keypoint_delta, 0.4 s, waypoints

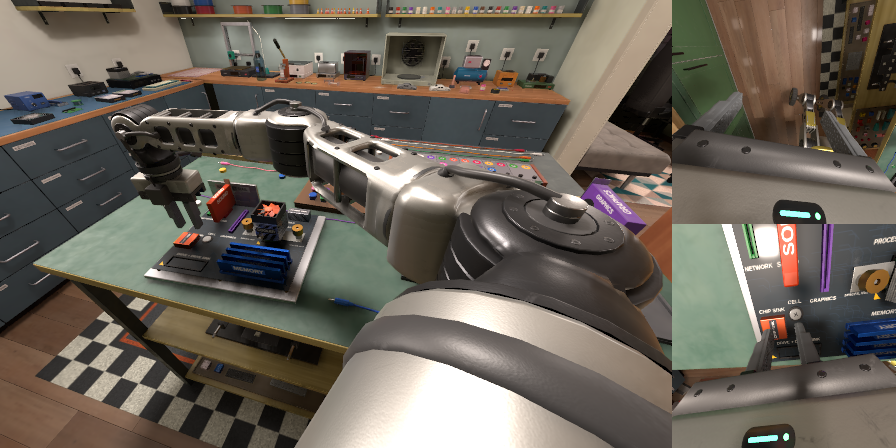R -329 351 427, 0 100 0, 100 0 -9, 31. L -499 121 -204, 0 100 0, 57 0 82, 110. Base. Head -55 40. Camera 439, 0 64 77, 100 0 0

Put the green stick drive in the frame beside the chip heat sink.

R580458526505501479500500521 L500500500 B500500500
